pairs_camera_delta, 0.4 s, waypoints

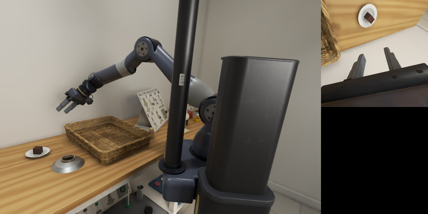R -491 14 867, -74 67 -5, -15 -23 -96, 46. Base. Camera 1252, 8 -97 -24

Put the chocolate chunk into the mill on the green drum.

position x=-65 y=+133 z=-36 rotation rx=+25.0 ry=-13.7 rz=+0.6 | base forward=+0 left=+0 turn_left=+0.0
